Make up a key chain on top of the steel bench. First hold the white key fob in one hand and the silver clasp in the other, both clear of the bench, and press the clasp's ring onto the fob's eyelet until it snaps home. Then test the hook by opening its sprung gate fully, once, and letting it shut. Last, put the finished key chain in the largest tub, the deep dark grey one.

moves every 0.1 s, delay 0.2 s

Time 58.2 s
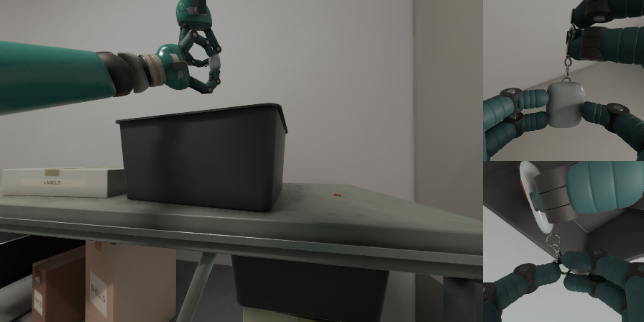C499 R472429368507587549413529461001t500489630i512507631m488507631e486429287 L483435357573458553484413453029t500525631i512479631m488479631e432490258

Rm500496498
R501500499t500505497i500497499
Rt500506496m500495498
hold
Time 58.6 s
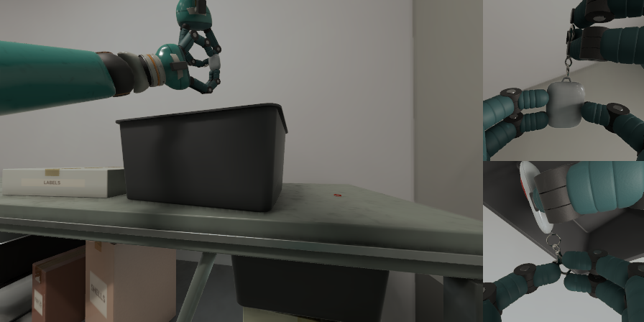C499 R472429368507587549413529461001t500489630i512507631m488507631e486429287 L483435357573458553484413453029t500525631i512479631m488479631e432490258

Rt500504497i500498499m500497499
hold
Rm500496498
R500500501t500505497i500497498
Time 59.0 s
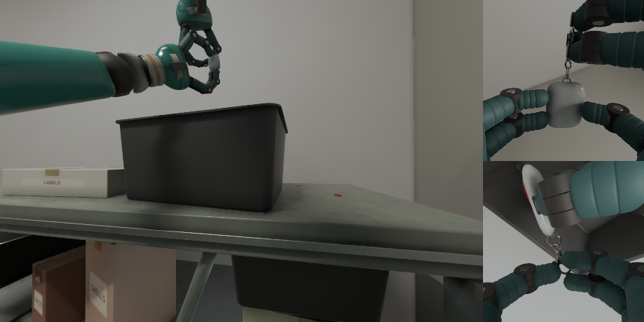C499 R472429368507587549413529461001t500489630i512507631m488507631e486429287 L482435357573458553484413454029t500525631i512479631m488479631e432490258

R499500501
hold
hold
Lt500487492i500507498m500507498
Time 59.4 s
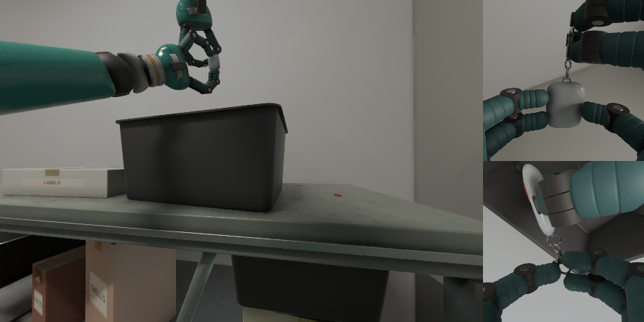C499 R472429368507587549413529461001t500489630i512507631m488507631e486429287 L482435357573458553484413454029t500525631i512479631m488479631e432490258

hold
hold
R500501500
R500502500
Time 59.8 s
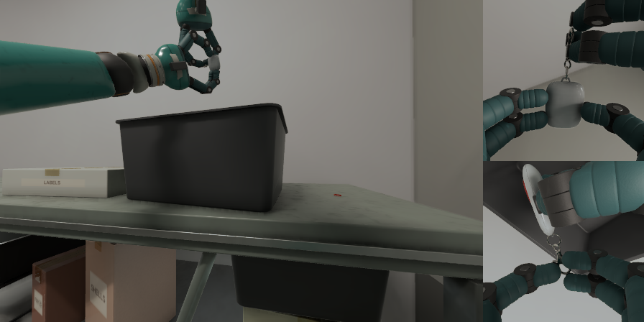C499 R472429368507587549413529461001t500489630i512507631m488507631e486429288 L482435357573458553484413454029t500524630i512478632m488478631e432490258

R499502500t500504497
R499502500t500505497 Lt500489494i500509496m500510496
hold
R500501500
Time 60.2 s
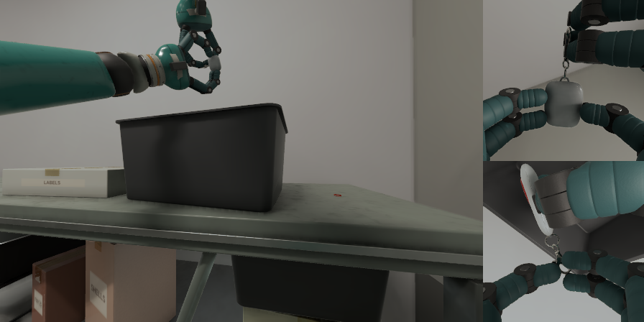C499 R472430368507587549413529461001t500489630i512507631m488507631e485430287 L482435357573458553484413454029t500523629i512477632m488477632e432490258

hold
hold
R500501500t500503498i500497499
R499502500m500501500
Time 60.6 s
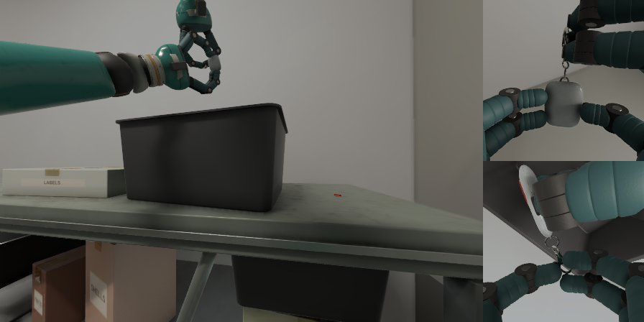C499 R472430368507587549413529461000t500490630i512507631m488504629e485430287 L482435357573458553484413454029t500523629i512477632m488477632e432490258

R499502500
hold
R500501500
hold
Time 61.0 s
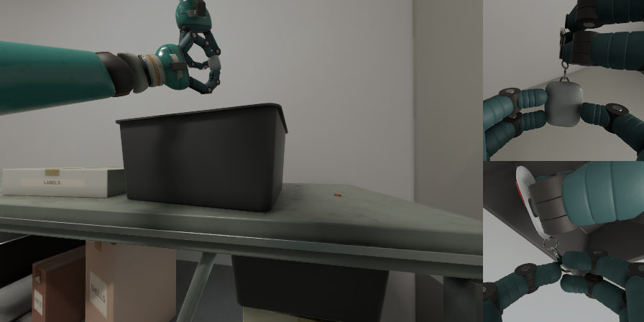C499 R471431368507587549413529461000t500490630i512507631m488504629e485431287 L482435357573458553484413454029t500523629i512477632m488477632e432490258

hold
hold
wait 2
R501501499 Lt500490495i500510495m500511494
hold
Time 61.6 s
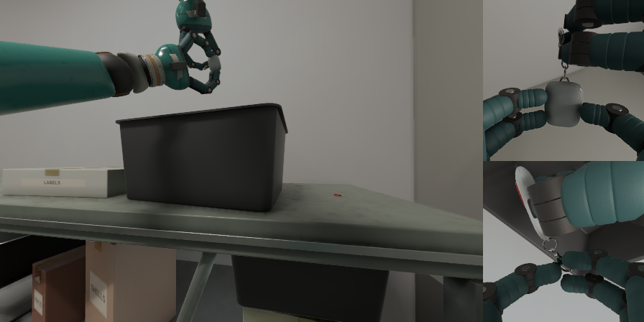C499 R471431368507587549413529461000t500490630i512507631m488505629e484431287 L482435357573458553484413454029t500523629i512477632m488477632e432490258

hold
hold
R500500499m500499500
R501499499t500504497i500497499
